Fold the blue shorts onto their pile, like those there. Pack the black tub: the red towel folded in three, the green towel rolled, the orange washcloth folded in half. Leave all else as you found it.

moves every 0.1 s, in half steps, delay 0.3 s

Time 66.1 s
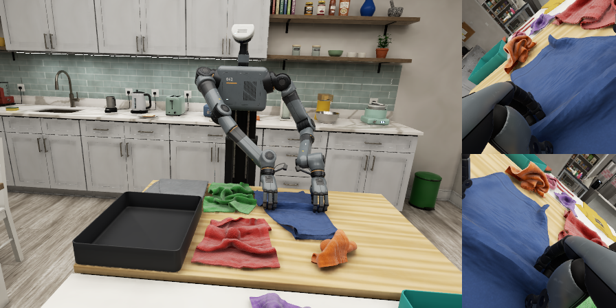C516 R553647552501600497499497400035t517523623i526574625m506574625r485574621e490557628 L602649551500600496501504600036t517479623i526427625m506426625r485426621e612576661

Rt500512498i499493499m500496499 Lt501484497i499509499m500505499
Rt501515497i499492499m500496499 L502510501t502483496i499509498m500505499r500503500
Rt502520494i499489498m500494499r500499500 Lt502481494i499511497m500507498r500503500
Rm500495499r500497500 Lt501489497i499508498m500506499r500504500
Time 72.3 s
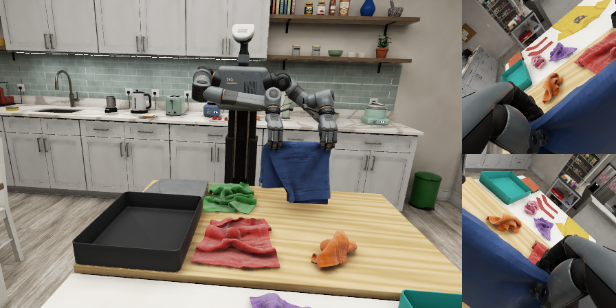C516 R553576552500600500499500400005t517541621i525562624m506563624r486558621e466527607 L603576551500600501502499600005t517460622i525439624m506438624r487443622e631556655

Rt504525487i498482493m500490496r500498500
hold
hold
hold
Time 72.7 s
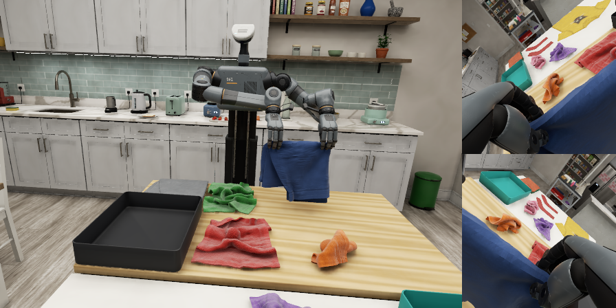C516 R553576551500600500499500400005t517541621i525562624m506562625r486558621e466527607 L603576550500600501502499600005t517460622i525439624m506438624r487443622e631556655

hold
hold
hold
hold
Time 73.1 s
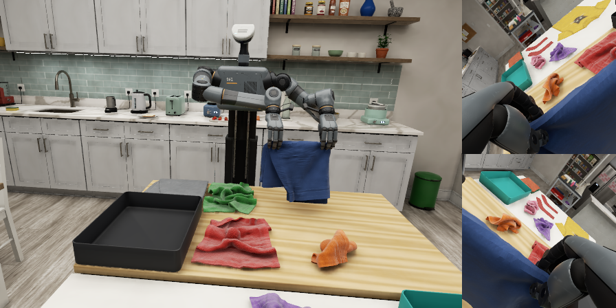C516 R553576551500600500499500400004t518541621i525561624m506562624r487557621e466527607 L603576550500600501502499600005t517460622i525439624m506438624r487443622e631556655

hold
hold
hold
hold
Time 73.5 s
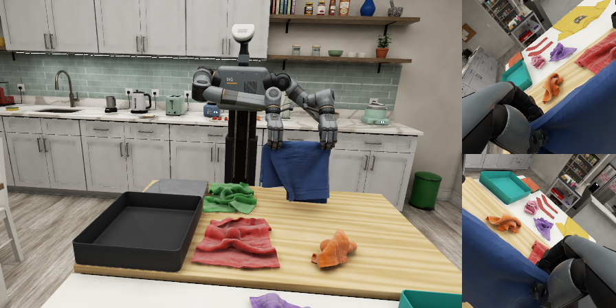C516 R553576551500600500499500400004t518541621i525561624m506562624r487557621e466527607 L603576550500600501502499600005t517460622i525439624m506438624r487443622e631556655

hold
hold
hold
hold
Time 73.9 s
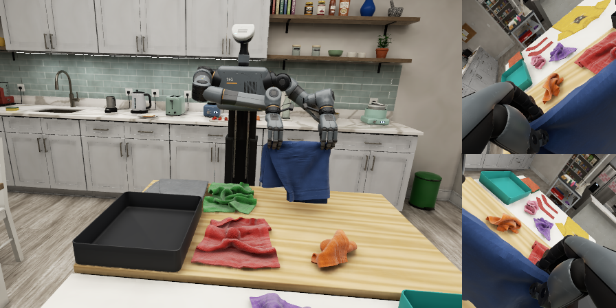C516 R553576551500600500499500400004t518541621i525561624m506562624r487557621e466527607 L603576550500600501502499600005t517460622i525439624m506438624r487443622e631556655

hold
hold
hold
hold
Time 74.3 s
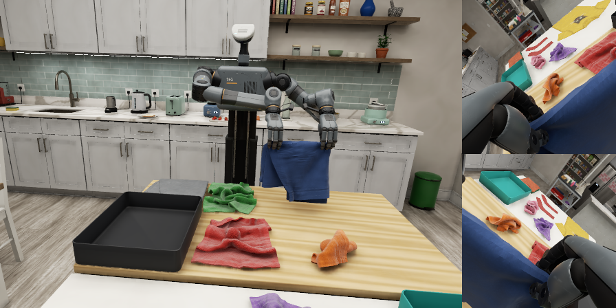C516 R553576551500600500499500400004t518541621i525561624m506562624r487557621e466527607 L603576550500600501502499600005t517460622i525439624m506438624r487443622e631556655

hold
hold
hold
hold
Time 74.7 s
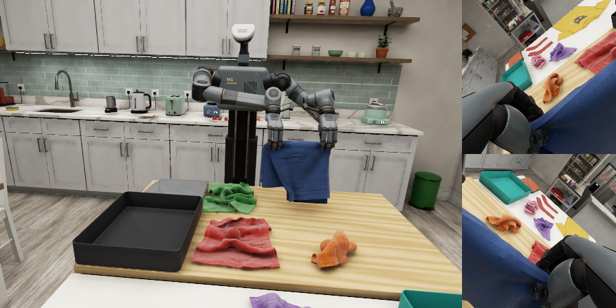C516 R553576551500600500499500400004t518541621i525561624m506562624r487557621e466527607 L603576550500600501502499600005t517460622i525439624m506438624r487443622e631556655

hold
hold
hold
hold
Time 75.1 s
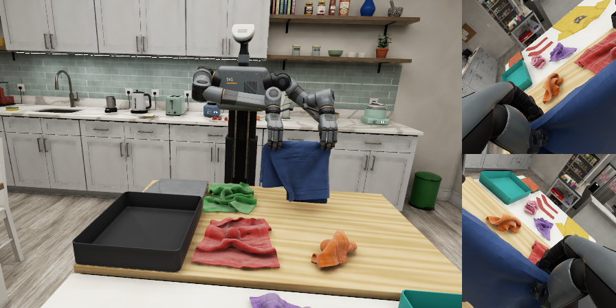C516 R553576551500600500499500400004t518541621i525561624m506562624r487557621e466527607 L603576550500600501502499600005t517460622i525439624m506438624r487443622e631556655

hold
hold
hold
hold
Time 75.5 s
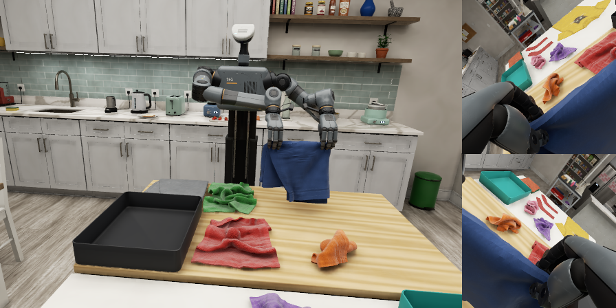C516 R553576551500600500499500400004t518541621i525561624m506562624r487557621e466527607 L603576550500600501502499600005t517460622i525439624m506438624r487443622e631556655

hold
hold
hold
hold
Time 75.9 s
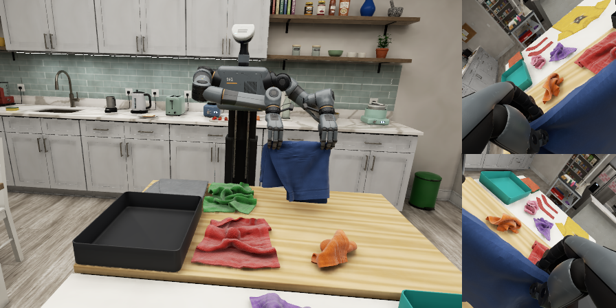C516 R553576551500600500499500400004t518541621i525561624m506562624r487557621e466527607 L603576550500600501502499600005t517460622i525439624m506438624r487443622e631556655

hold
hold
hold
hold
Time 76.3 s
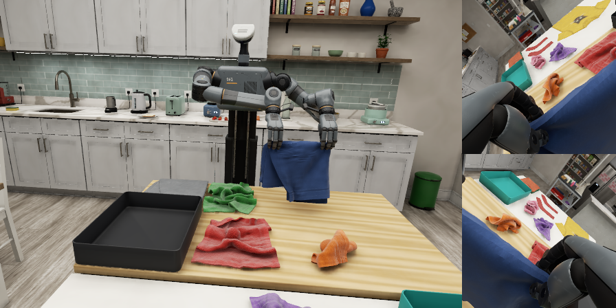C516 R553576551500600500499500400004t518541621i525561624m506562624r487557621e466527607 L603576550500600501502499600005t517460622i525439624m506438624r487443622e631556655

hold
hold
hold
hold
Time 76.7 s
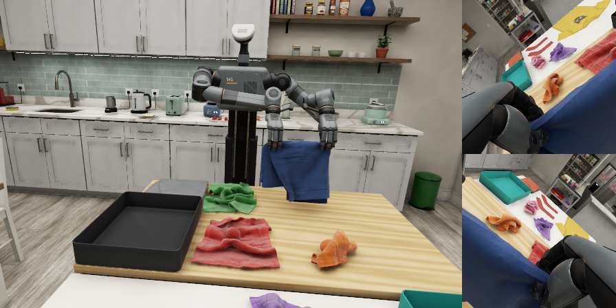C516 R553576551500600500499500400004t518541621i525561624m506562624r487557621e466527607 L603576550500600501502499600005t517460622i525439624m506438624r487443622e631556655

hold
hold
hold
R479496504e480494498 L480496502
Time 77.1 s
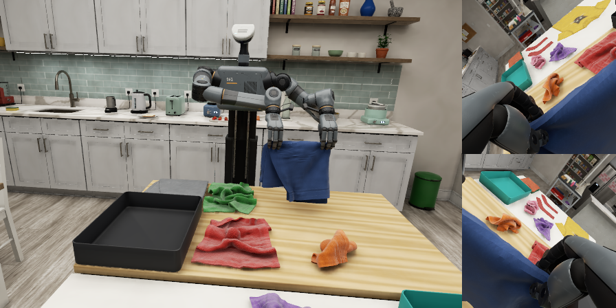C516 R553576551500600500499500400004t518541621i525561624m506562624r487557621e466527607 L603576550500600501502499600005t517460622i525439624m506438624r487443622e631556655

R458494508500502500500e456496500 L459494506
R436494511501504498500e439498501 L438492508500502500500
R423492513 L424490507
R418492513500504500500 L420492506499504497500
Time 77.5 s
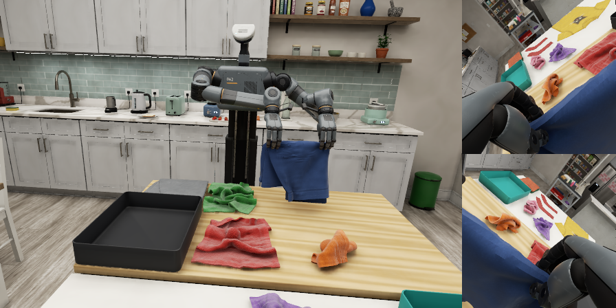C516 R549575552499600500498500400004t518541621i525561624m506562624r487557621e462526607 L599576551500600501502499600005t517460622i525439624m506438624r487443622e630557654

R420492511 L421492505
R422494510502504501500 L424492504500502500500
R421494509e431492520 L422492503499502502500
R421494509e430490524 L421494505
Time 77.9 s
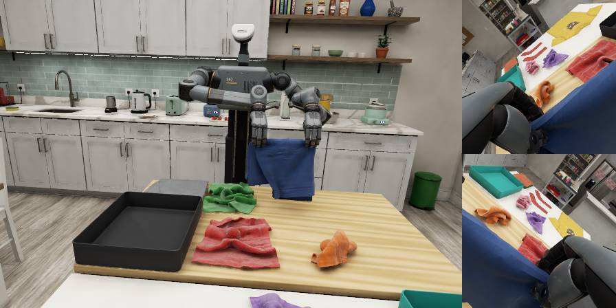C516 R532574555500600500496500400004t518541621i525561624m506562624r487557621e446527609 L582574552501600501504499600005t517460622i525439624m506438624r487443622e627558648

R419494508500504500500e433490528 L421494505500504500500
R420496506 L421494505
R421496505 L422496503
R421496505 L423496501
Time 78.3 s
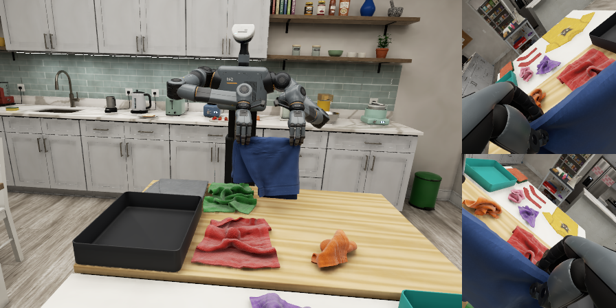C516 R516573556500600500494500400004t518541621i525561624m506562624r487557621e431525615 L566573553500600501506499600005t517460622i525439624m506438624r487443622e621560640

R421496505502502501500 L421496500498502499500
R419498504 L421498500e460500458
R420498502 L423498501e457500459
R420498502e449478547 L421498500e452502460
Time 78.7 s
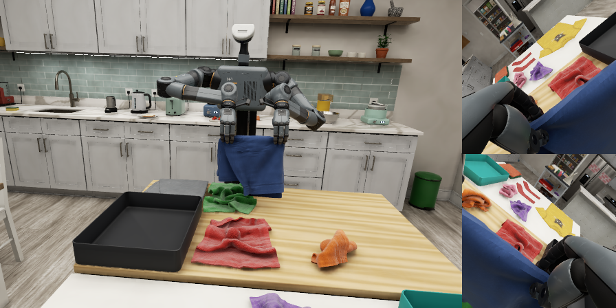C516 R499572557500600501493501400004t517541621i525561624m506562624r487557621e418524623 L549573553500600500507500600005t517460622i525439624m506438624r487443622e613562631

R418498501e453476549 L421500500e446502461
R419500499e456478551 L422500498e445498463
R419500499e461480551 L422500498
R418500498e465480551 L420500497
